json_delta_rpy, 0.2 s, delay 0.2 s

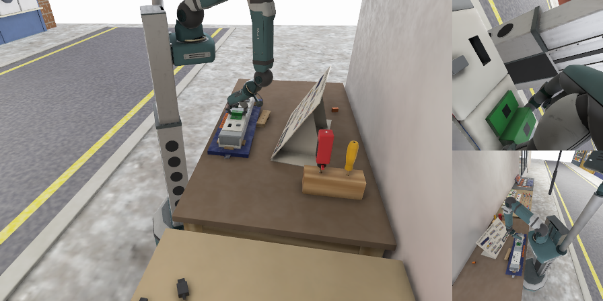R 208 -175 87, 15 39 -91, -92 39 1, 30, tips 15 15 125, 15 76 125, 6 44 68. Base. Camera -135 -1376 688, 20 82 -54, 97 -25 -3

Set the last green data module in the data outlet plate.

{"arm": {"grip": 0.33, "thumb": {"thumb_x": -0.1, "thumb_y": -6.1, "thumb_z": 0.2}, "index": {"index_x": -0.2, "index_y": 5.5, "index_z": 0.3}}}
